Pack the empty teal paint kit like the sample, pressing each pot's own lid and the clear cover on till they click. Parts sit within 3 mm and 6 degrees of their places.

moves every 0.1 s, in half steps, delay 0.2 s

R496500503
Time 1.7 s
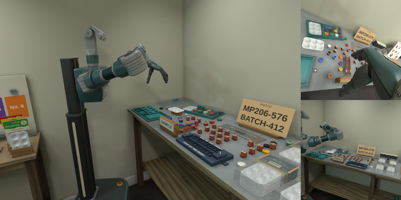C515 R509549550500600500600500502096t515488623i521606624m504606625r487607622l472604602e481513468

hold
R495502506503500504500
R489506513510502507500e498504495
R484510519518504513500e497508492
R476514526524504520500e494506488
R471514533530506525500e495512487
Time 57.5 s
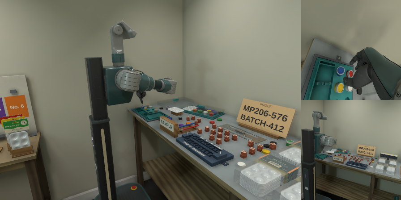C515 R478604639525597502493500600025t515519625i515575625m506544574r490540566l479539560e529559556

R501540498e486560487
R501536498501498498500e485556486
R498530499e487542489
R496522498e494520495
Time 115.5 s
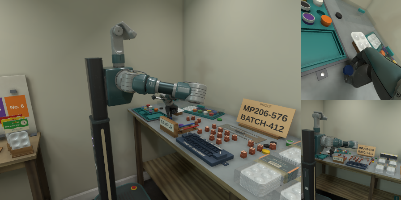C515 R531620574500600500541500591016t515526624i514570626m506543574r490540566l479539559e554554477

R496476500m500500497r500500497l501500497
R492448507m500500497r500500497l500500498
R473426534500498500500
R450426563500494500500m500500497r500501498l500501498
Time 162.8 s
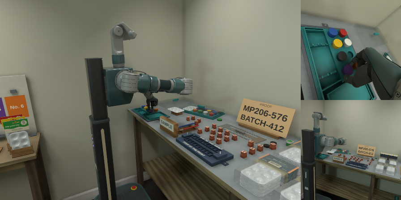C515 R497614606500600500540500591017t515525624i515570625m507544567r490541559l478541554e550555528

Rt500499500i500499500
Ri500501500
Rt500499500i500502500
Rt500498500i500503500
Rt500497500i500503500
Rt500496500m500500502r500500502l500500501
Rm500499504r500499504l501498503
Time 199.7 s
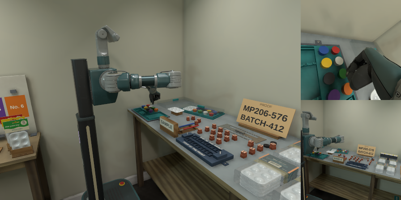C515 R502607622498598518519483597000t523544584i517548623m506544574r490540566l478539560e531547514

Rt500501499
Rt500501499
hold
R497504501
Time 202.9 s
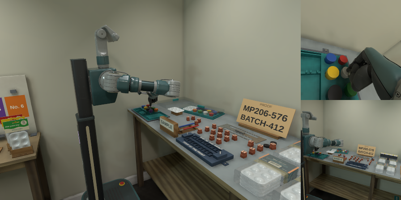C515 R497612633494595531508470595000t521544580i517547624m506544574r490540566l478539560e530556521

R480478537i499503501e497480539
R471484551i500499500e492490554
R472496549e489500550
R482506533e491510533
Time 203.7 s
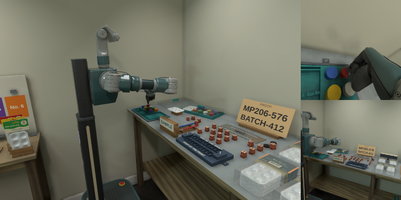C515 R491611643494596528508472596000t521544580i517548625m506544574r490540566l478539560e527555533

R498536499
R499538497
R499538497i500499500
R499522497i500498499
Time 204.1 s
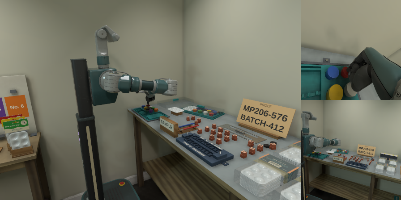C515 R491612644494595530508470595000t521544580i517549625m506544574r490540566l478539560e527557533

R498496499
R486482493
R461478484
R445484476i500498500
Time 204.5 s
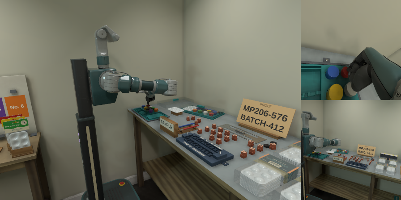C515 R491612644494596529508472596000t521544580i517548624m506544574r490540566l478539560e527555533

R449498478
R465508485i500499500e497512501
R481514493i500501501
R492520498
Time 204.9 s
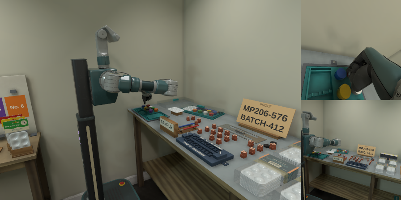C515 R482609639494596529508472596000t521544580i517546624m506544574r490540566l478539560e527558532

R496526500
R497528501
R498536499
R498538499i499502501
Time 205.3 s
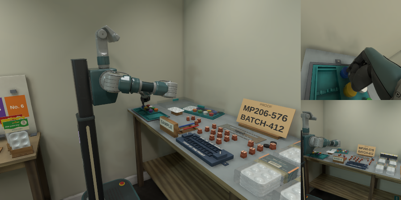C515 R481612639494595529508471595000t521544580i518547624m506544574r490540566l478539560e526561532

R499540497
R498524499i499503501
R500498500
R506484487
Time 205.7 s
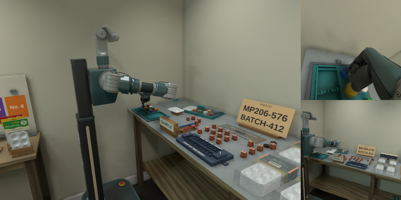C515 R481612639494595531508470595000t521544580i517547624m506544574r490540566l478539560e526561532

R517478464e515472460
R521484446i500499500e516476443
R521496448e512484446
R513508464
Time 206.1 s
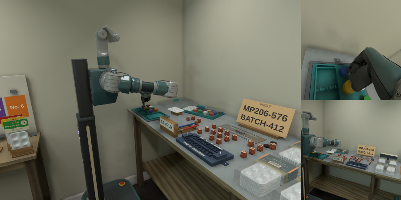C515 R483609634494596528508472596000t521544580i517549625m506544574r490540566l478539560e529557525

R505514485
R499520497
R497524501
R498526499i500499500
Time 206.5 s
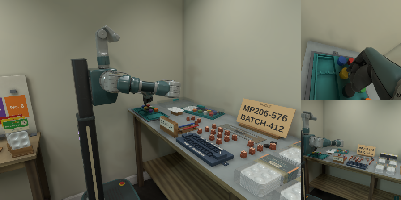C515 R486611628494596529508472596000t521544580i517548625m506544574r490540566l478539560e529558520

R500534500
R500538500
hold
Ri500501501
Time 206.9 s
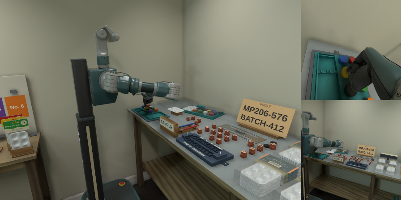C515 R486612628494595531508470595000t521544580i517547624m506544574r490540566l478539560e529560520

Ri500502501
Ri500501500
R499522497
R499496497
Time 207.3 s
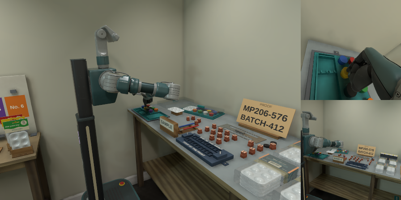C515 R486612628494595531507470595000t521544580i517548624m506544574r490540566l478539560e529560520

R504482487
R514478462i500498500e508470460
R518484444i500497499e508470442
R517498446i500499500
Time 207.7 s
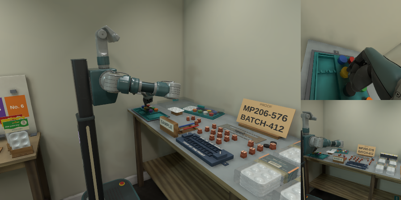C515 R487610626494596528508472596000t521544580i517548624m506544574r490540566l478539560e530556516

R512508466
R505516485
R500520496
R497524501
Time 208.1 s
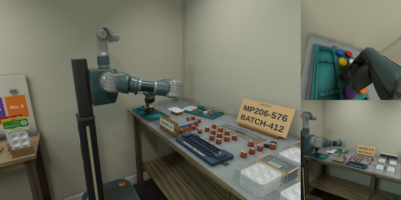C515 R491610617494596529508472596000t521544580i517548624m506544574r490540566l478539560e531555508

R497528501
R498538499i500501500
R498540499
R498540499i500502501
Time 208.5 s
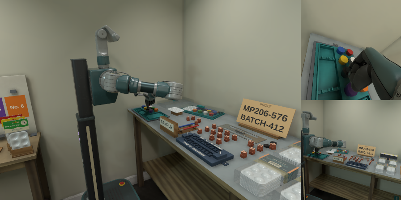C515 R491612617494595530508470595000t521544580i517548624m506544574r490540566l478539560e530558507

R498524499i500501500
R499496497
R506482487i500501500
R517476464
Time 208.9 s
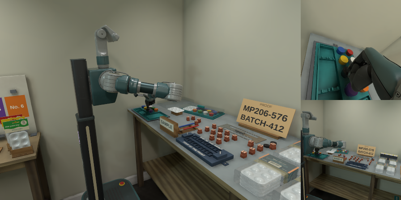C515 R491612617494595530508470595000t521544580i517547624m506544574r490540566l478539560e530557507

R521484448i500501500e499466442
R520496450
R513506468i500501500
R507514486i500501500
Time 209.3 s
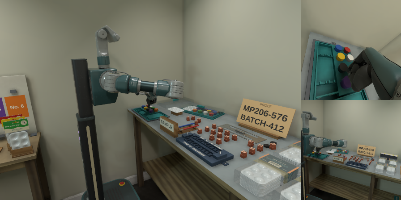C515 R495609609494596529508472596000t521543580i518545624m506544574r490540566l478539560e530551498

R502520496
R500526500i500501500
R498528499
R498536499
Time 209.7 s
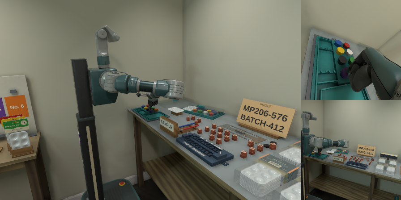C515 R496612606494596529508472596000t521543580i518544623m506544574r490540566l478539560e530553495

R498538499
R498540499i499502501
R498524499i499503501
R498498499
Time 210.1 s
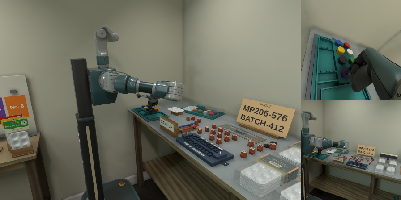C515 R496612606494595531507470595000t521543581i518544623m506544574r490540566l478539560e529555495

R514482507i499505502
R537476520
R549484523i499503501e507452517
R543496521e506464516
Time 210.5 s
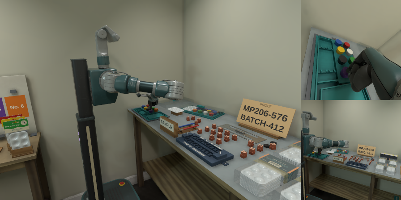C515 R499610607494596528508472596000t521544580i517547624m506544574r490540566l478539560e530550496

R530506516i500499500
R515512510
R505518504
R497524501
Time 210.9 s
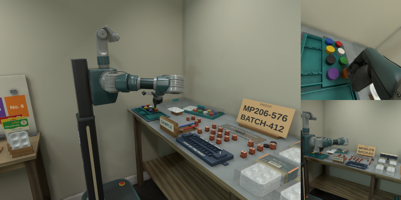C515 R507610611494596528508472596000t521544580i517548625m506544574r490540566l478539560e531546499

R497526501
R498534499
R498538499
hold
